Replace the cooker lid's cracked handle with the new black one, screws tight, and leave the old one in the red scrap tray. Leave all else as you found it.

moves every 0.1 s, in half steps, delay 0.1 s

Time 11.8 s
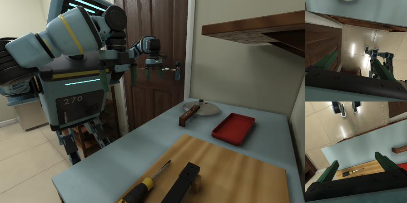C519 R470528374500600500570500571110e406503344 L503541484501600500430500429110e472489554

hold
B502499504
B508496515
B515492529
B523489543
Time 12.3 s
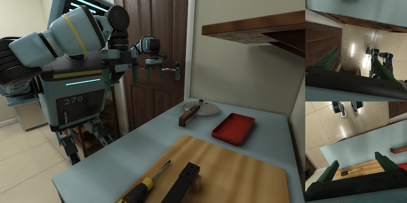C519 R473528375500600500568500573110e408503343 L503541485501600500432500427110e471489554

B530487554
B535485563
B538483569
B539483573
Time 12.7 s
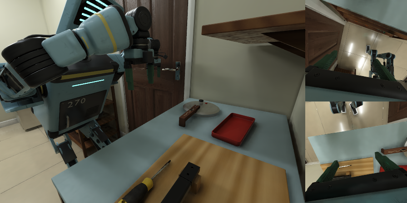C519 R492528378500600500555500584110e431503337 L503541493501600500445500416110e460489555

B539483573
B537484569
B534485563
B530487555
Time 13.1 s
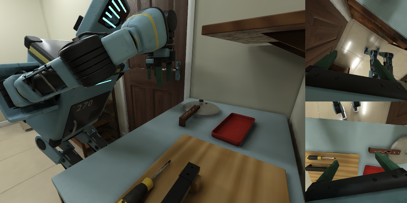C519 R514528388500600500536500593110e464503334 L500541502501600500465500406110e444489554

B524489544
B516492531
B508496516
hold
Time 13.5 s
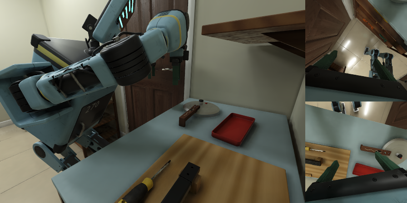C519 R526529395500600500524500597110e484503337 L498541506501600500476500403110e435489551

hold
hold
hold
hold
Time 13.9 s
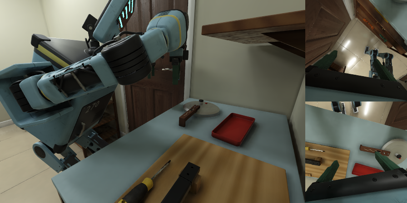C519 R525528395500600500524500597110e485503337 L497541507501600500476500403110e434489551

R494508483500512500460e494496479
R484516463500526500460e483486453
R478522442500542500460e467470429
R472528427498552501460e458468420
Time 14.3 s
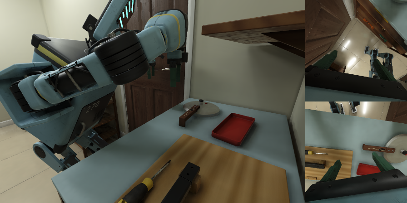C519 R523531390500600500537500593087e484502332 L498541507501600500476500403110e435489551

R467534416498560501500e455484415
R464536411498564501500e454502413
R463538409498564501500e450512413
R464538411498564501500e449516420
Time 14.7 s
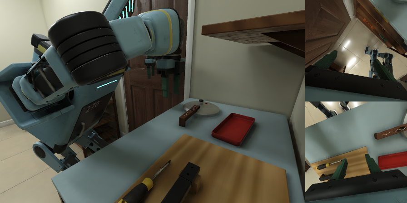C519 R516538372500600498574501567054e474498313 L498541507501600500476500403110e434488551

R464536411498566501500e445516427
R464536411498566501500e440516429
R464538411498564501500
R464538411497564499500
